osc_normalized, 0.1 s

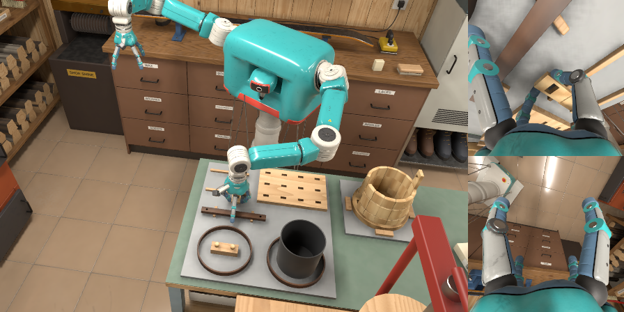R 441 -423 290, -1 -1 -100, -1 -100 1, 126, tips 0 -73 123, 72 0 123, 0 72 123, -72 0 123. L 547 223 32, -6 -4 -100, 52 -85 0, 27, tips 0 19 123, 95 0 110, 0 -21 123, -94 0 110. Base. Camera 1257 716 1060, -59 -43 -69, -62 78 5

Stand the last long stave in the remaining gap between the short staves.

[0.000, 0.000, 0.000, 0.000, 0.000, 0.000, -1.00, 0.000, 0.000, 0.000, 0.000, 0.000, 0.000, 0.000, 0.000, 0.000, 0.000, 0.000, 0.000, -0.008, -0.006, 0.053, 0.000, 0.000, 0.000, 0.80, 0.000, -0.006, 0.000, -0.006, 0.000, 0.006, 0.000, 0.009, -0.001, 0.011, 0.000, 0.009, 0.000, 0.000, 0.000]
